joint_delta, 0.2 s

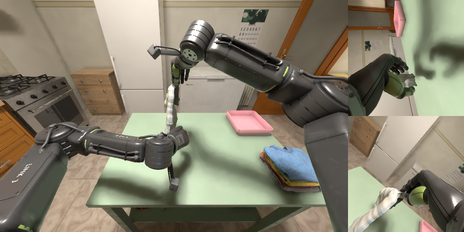R joints 109 18 -77 84 61 -78 55, 590 6 1139, 31 6 -95, 92 21 32, 0, tips 17 41 125, 22 54 127, 4 49 126, -12 47 121, -28 48 110. L joints 84 25 -88 128 28 -87 23, 459 14 925, 66 34 -67, -46 89 0, 50, tips 15 -14 124, 21 -79 125, 4 -79 125, -13 -80 121, -28 -81 109. Torso joints 324. Base. Camera 111 2 1309, 81 2 -58, 2 -100 0

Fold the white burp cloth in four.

Rt504541475i496473486m501487492l500501500 L493521496488491529487500t501500500i500500500m500500500r500500500l500500500 B500500500
